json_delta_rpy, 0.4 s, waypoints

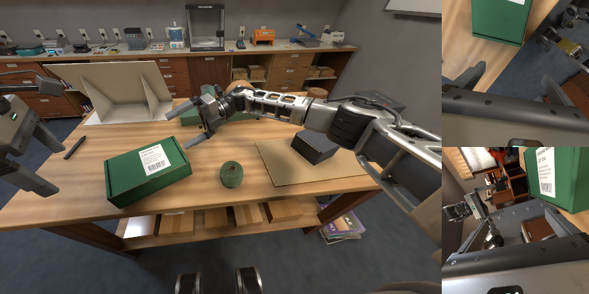R 446 81 184, -45 87 -21, 9 -19 -98, 110. L 321 309 218, 0 0 -100, -89 -45 0, 110. Base. Head -5 46. Camera 120 -6 451, 69 -6 -72, -8 -100 0

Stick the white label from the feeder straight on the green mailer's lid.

{"right": {"position": {"x": -0.1, "y": -0.4, "z": -0.2}, "rotation": {"roll": -0.2, "pitch": -0.6, "yaw": 0.1}}, "left": {"position": {"x": -6.4, "y": 7.1, "z": 3.3}, "rotation": {"roll": 0.4, "pitch": 0.4, "yaw": -0.6}}, "head": {"pan": -0.2, "tilt": 0.0}}
